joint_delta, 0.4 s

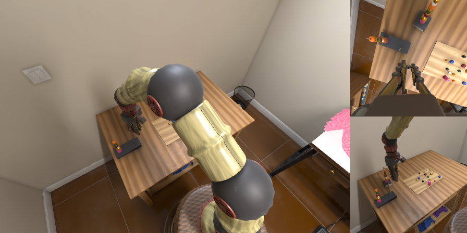R joints -31 18 32 86 -1 45 -13, 538 302 208, 0 -1 -100, 70 -71 1, 13. Torso joints 256. Base. Camera 49 182 977, 57 -11 -81, -18 -98 0

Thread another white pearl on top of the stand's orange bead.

R428542469440509547725495 B500500500
